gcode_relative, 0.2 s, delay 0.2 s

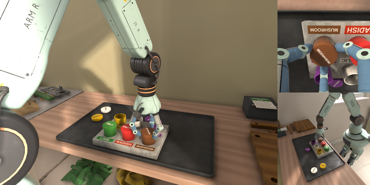R 380 -106 911, 1 0 -100, 49 87 0, 49, tips 0 -32 145, 28 17 145, -28 16 146. Base. Camera -128 -295 1267, 86 37 -35, 38 -92 -5

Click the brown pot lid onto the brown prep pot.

G91 G1 X0.1 Y-0.1 Z7.0 A0.0 B0.0 C0.0 S33.6
M100 (thumb) 0.0 -12.4 5.6
M100 (index) 14.0 8.4 9.6
M100 (middle) -14.1 8.6 9.4
